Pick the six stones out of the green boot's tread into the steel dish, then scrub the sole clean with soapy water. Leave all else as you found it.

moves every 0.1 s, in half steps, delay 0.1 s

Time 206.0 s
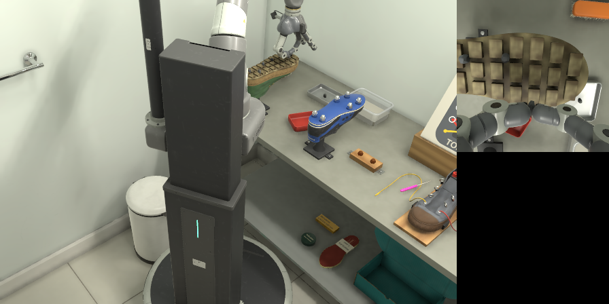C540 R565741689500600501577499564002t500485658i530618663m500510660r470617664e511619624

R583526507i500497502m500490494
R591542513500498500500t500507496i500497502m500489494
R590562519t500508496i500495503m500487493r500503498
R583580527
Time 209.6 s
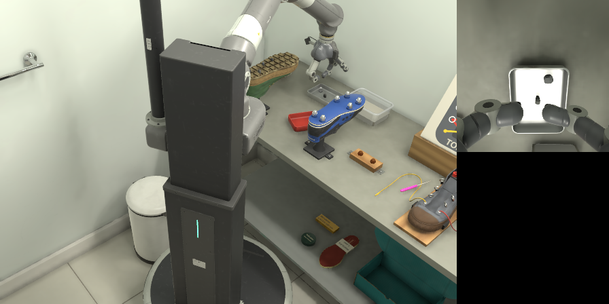C540 R600770698500600501578499562020t500477658i530624657m500521660r470624657e539654640

R435392465497514501500i500501499
R423406469497516501500
R417424477496516503500
R406446489496516503500
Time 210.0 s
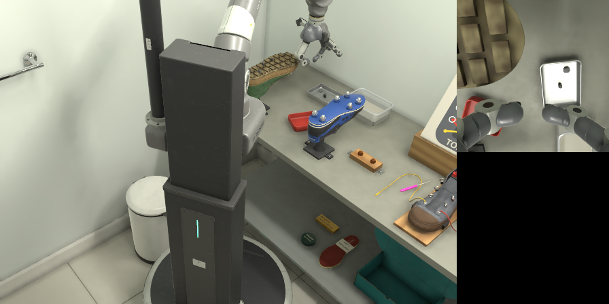C540 R585748691501600501585499553020t500477658i530625656m500521660r470625657e525631632

R392462502497518501500
R385478510497520501500
R388492514497518501500
R407508515497514501500
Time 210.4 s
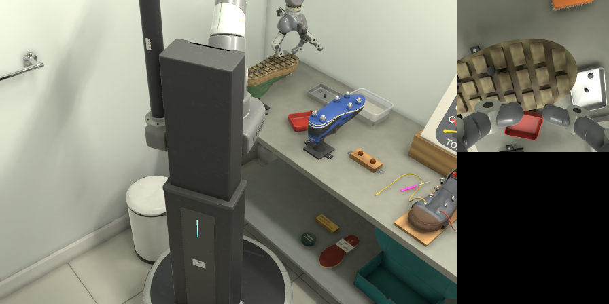C540 R561741691500600501592499540020t500477658i530625657m500521660r470625657e509621626

R434520512500510500500
R459526507500506500500
R481524501
R493522501
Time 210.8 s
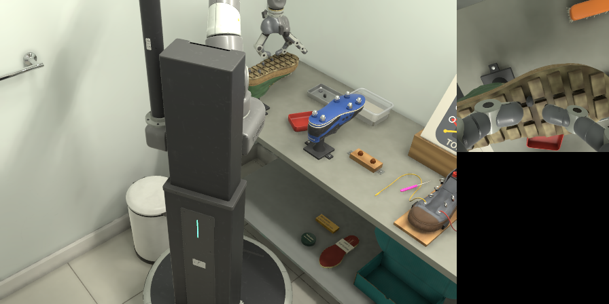C540 R548745693501600500594499534020t500477658i530625657m500521660r470625657e500620626

R500522500
R502516501
R500506500
hold
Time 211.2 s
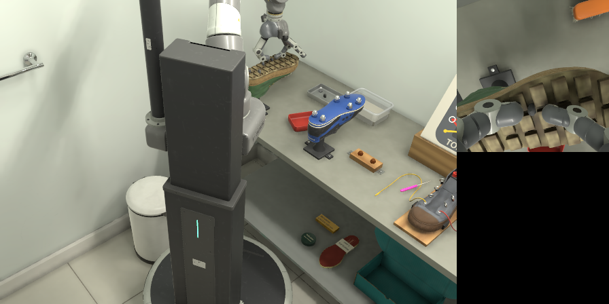C540 R548748693501600500594499534020t500477658i530625657m500520660r470625657e500622628

hold
Rt500505500m500495500
hold
Rm500495500
Rt500503500m500495500
Rt500503500m500495500
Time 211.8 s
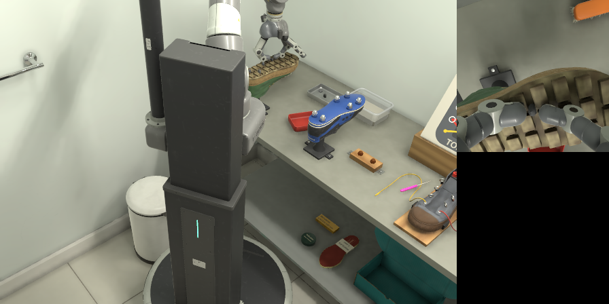C540 R548749693501600500594499534012t500481657i530625657m500516660r470625657e500622628

Rm500495500
Rt500504500m500499500
Rm500501500
Rt500504500
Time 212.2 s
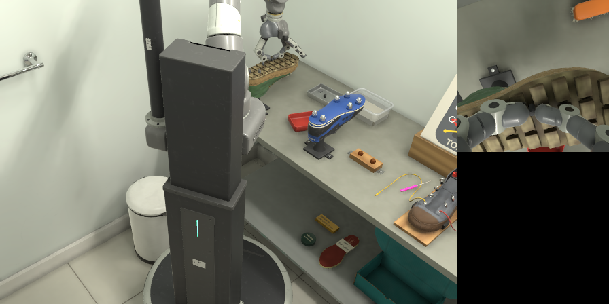C540 R548748693501600500594499534005t500484657i530625657m500512660r470625657e500622628

Rt500504500
Rt500501500
Rt500501499i500497502m500495498r500498502
R502500501i500495504r500495504
R502496501t500502499i500494505m500494498r500494505
R501490498m500496498r500495504
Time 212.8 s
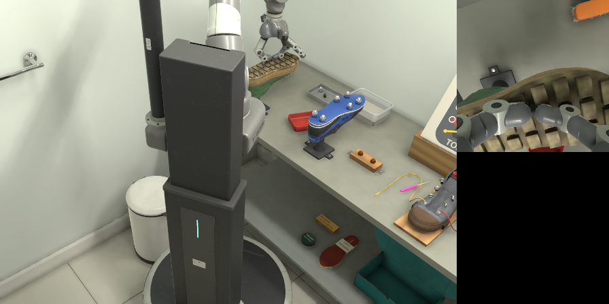C540 R548748693501600500594499534004t500485657i530622659m500512660r470623658e500622628

R500486500t500503499i500496503m500496498r500496503
R501482498t500503499i500496503m500496498r500496503
R505474498t500504498i500495504m500495497r500495504
R516470495i500495504m500494497r500495504
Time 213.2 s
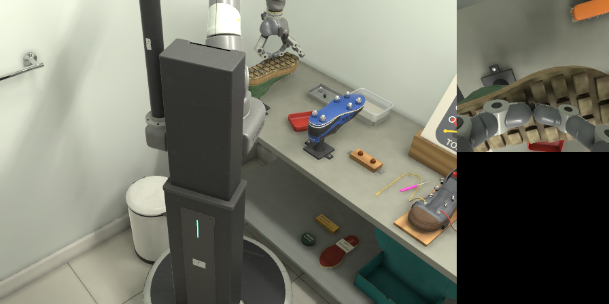C540 R548746693501600500594499534002t500486657i530617663m500511660r470617663e500621626

R535470490499496502500t500505498i500495504m500493497r500495504e511494492
R558478486499492502500t500505497i500495503m500492496r500495503
R577492480500490500500t500506497m500491495
R598506476500488500500i500497502m500490495
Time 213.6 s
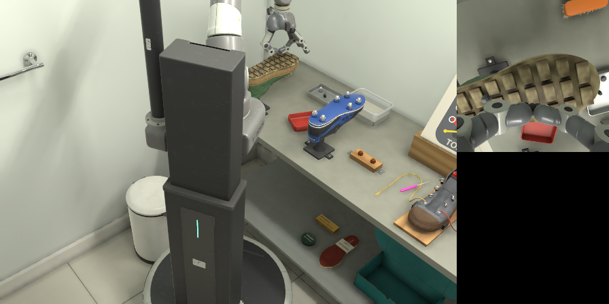C540 R555740692500600500593500537002t500486658i530611668m500511660r470611668e503619625

R609522475500486500500t500507496m500489494r500499501
R613540482500484500500m500488494r500499501
R608556490500484500500t500508496i500499501m500488493r500498501
R599568497500484500500t500509495i500498501m500487492r500498501
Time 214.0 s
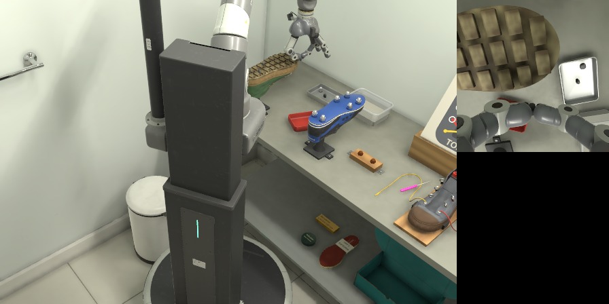C540 R579744687500600500588500547002t500486658i530608669m500511660r470609669e518624628

R592578502501484498500
R587586507501484498500t500510494i500498501m500485491r500498501
R581590510503486499500i500498501r500497502
R567592511504488497500i500497501m500484490r500497502
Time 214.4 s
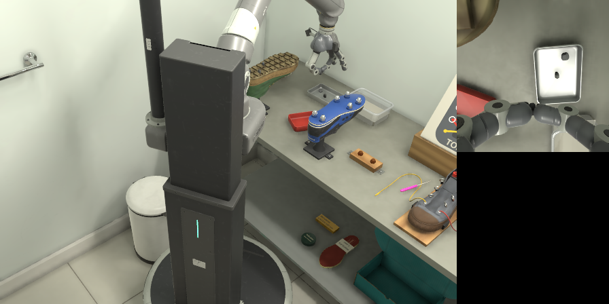C540 R600761687499600499581501558001t500487658i530606670m500511660r470607670e535641634

R548588508504492497500
R527576505503496499500t500511493i500497502m500482489r500497501
R513560505
R505544503502498496500t500512492i500497502m500481488r500497502
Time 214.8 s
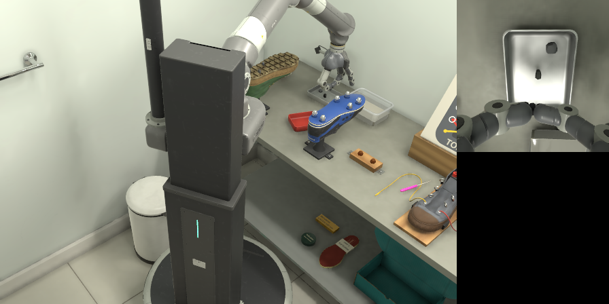C540 R611780689499600499577501563001t500487658i530603672m500511660r470603672e547658637

R499534502
R497522501t500513492i500497501m500480487r500497502
Ri500497501m500479486r500496502
Rt500514491i500497502m500478486
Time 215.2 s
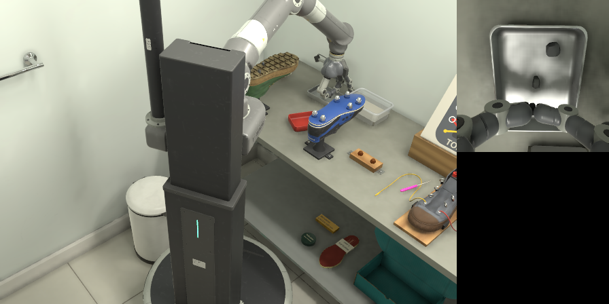C540 R612788689500600500577500564001t500487658i530600674m500511660r470601674e548663638

Ri500497501m500478485r500497501
hold
Rt500507495i500499500m500488493r500499500
Rt500500499i500502499m500499500r500502499
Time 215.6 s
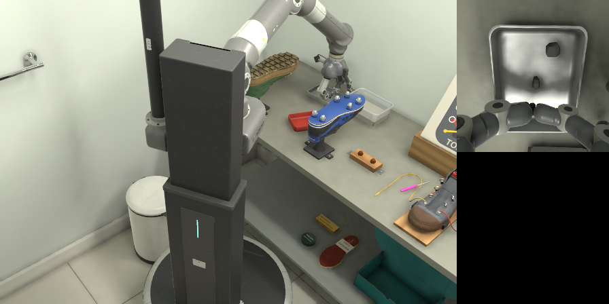C540 R612788689501600500577500564001t500487658i530596675m500511660r470596676e548663638

Rt500498500m500501500
Rt500497500m500503500
Rt500496500m500505500
Rt500492500i500511494m500509500r500511494
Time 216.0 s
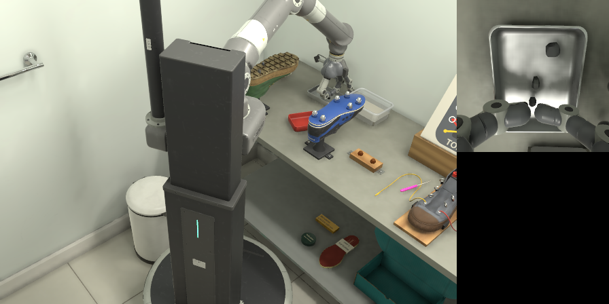C540 R612788689501600500577500564005t500485658i530597675m500513661r470598675e548663638

Ri500515491r500519489
Ri500516490r500519488
Ri500513491r500515489
Ri500509494r500509493
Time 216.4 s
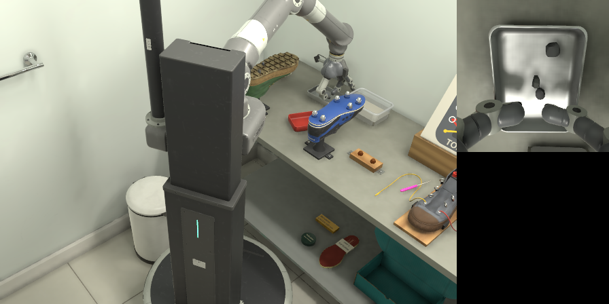C540 R612788689501600500577500564019t500478658i530614664m500521661r470618663e548663638

Ri500507495r500506495
Ri500506496r500503497
Ri500505496
hold
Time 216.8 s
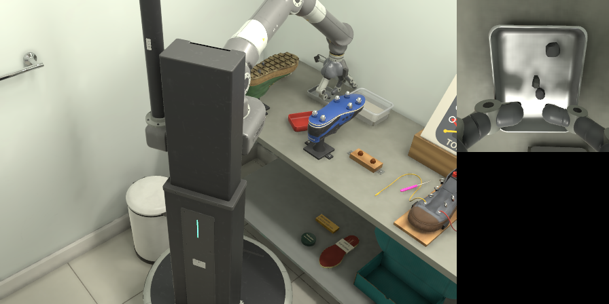C540 R612788689501600500577500564020t500477658i530623659m500521661r470623658e548663638

R500492500r500501499
R500478500i500503497
R496458500
R489442499
